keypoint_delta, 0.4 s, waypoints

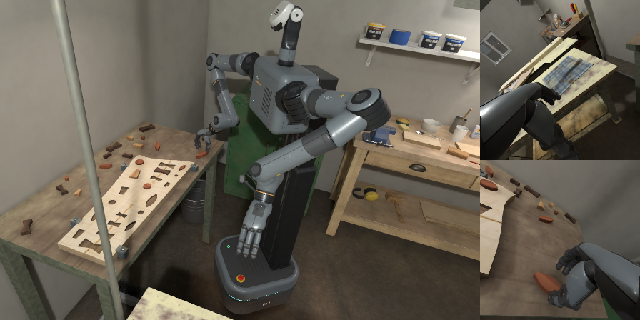R -112 834 1384, 0 100 -1, -77 1 63, 43, tips 17 17 124, 26 77 125, 6 77 124, -13 40 67. L 106 740 682, 0 100 0, 31 0 95, 96, tips 17 13 122, 29 -106 123, 6 -107 125, -18 -107 121. Base. Camera 1725, 6 54 84, 99 -11 0

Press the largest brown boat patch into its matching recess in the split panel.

R498506499505501497498500503t500500500i500501500m500501500r500500500 L499501499501499501501499501 B500500500
